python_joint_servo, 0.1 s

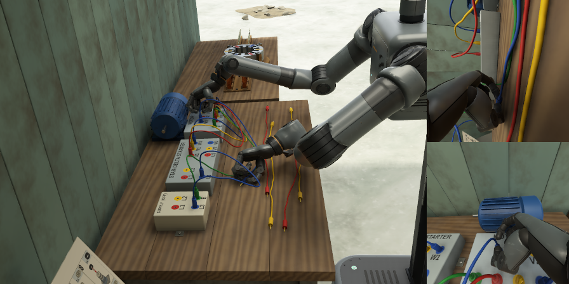R joints 32 23 -2 79 44 -68 36, 715 -227 88, 4 65 -76, 97 -22 -14, 4, tips 17 32 107, 25 61 109, 6 44 75, -13 40 67. L joints 56 38 -99 105 -3 -100 72, 538 119 7, 32 69 -64, -95 25 -20, 1, tips 17 -33 107, 25 -57 109, 6 -44 73, -13 -40 65. Torso joints 648. Base. Camera 405 1353 814, 15 -87 -47, -99 -12 -10
right.servo_j([0.564, 0.403, -0.039, 1.387, 0.763, -1.183, 0.635])
right.gripper.move(0.004)
right.move_thumb(0.017, 0.032, 0.107)
right.move_index(0.025, 0.061, 0.109)
right.move_middle(0.006, 0.044, 0.075)
right.move_ring(-0.013, 0.040, 0.067)
left.servo_j([0.986, 0.670, -1.723, 1.834, -0.058, -1.741, 1.260])
left.gripper.move(0.001)
left.move_thumb(0.017, -0.033, 0.107)
left.move_index(0.025, -0.057, 0.109)
left.move_middle(0.006, -0.044, 0.073)
left.move_ring(-0.013, -0.040, 0.065)
torso.move(0.648)
base.move(0.000, 0.000, 0.000)

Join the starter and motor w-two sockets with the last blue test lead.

right.move_thumb(0.017, 0.031, 0.108)
right.move_index(0.026, 0.061, 0.109)
right.move_middle(0.006, 0.044, 0.074)
right.move_ring(-0.013, 0.040, 0.066)
left.servo_j([0.985, 0.671, -1.723, 1.833, -0.058, -1.741, 1.260])
left.gripper.move(0.000)
left.move_thumb(0.018, -0.039, 0.105)
left.move_index(0.024, -0.050, 0.106)
left.move_middle(0.006, -0.044, 0.070)
left.move_ring(-0.013, -0.040, 0.062)
